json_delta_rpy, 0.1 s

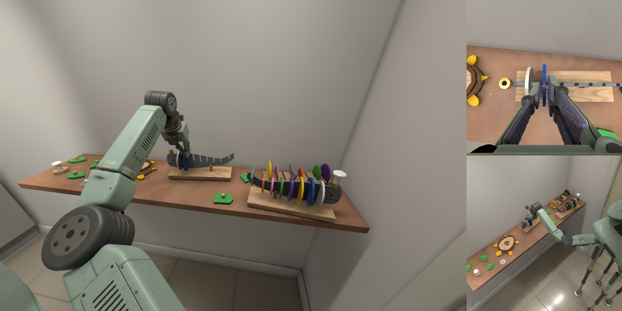R 651 531 132, 41 20 -89, 45 -89 0, 12. Base. Head 30 28. Camera 235 46 428, 77 45 -46, 50 -86 0

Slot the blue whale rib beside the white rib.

{"arm": {"grip": 0.13}}
